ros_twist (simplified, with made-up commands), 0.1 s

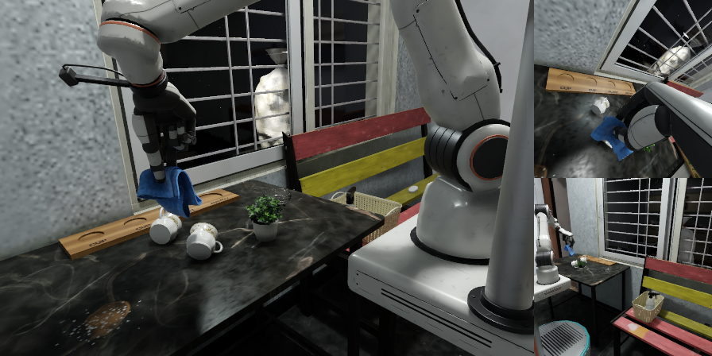R 518 372 531, 0 -1 -100, 81 -59 1, 5, tips 26 55 175, 34 82 178, 9 80 177, -14 61 80, -31 59 72. Base. Camera -154 637 716, 74 -60 -29, -64 -76 -6

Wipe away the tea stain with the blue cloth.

twist: {linear: {x: -0.119, y: 0.275, z: -0.058}, angular: {x: 0.01, y: 0.01, z: 0.29}}
gripper: {position: 0.000}
thumb: {thumb_x: 0.000, thumb_y: 0.000, thumb_z: 0.000}
index: {index_x: 0.000, index_y: 0.000, index_z: 0.000}
middle: {middle_x: 0.000, middle_y: 0.000, middle_z: 0.000}
ring: {ring_x: 0.000, ring_y: 0.000, ring_z: 0.000}
little: {little_x: 0.000, little_y: 0.000, little_z: 0.000}
cmd_vel: {linear: {x: 0.000, y: 0.000}, angular: {z: 0.00}}
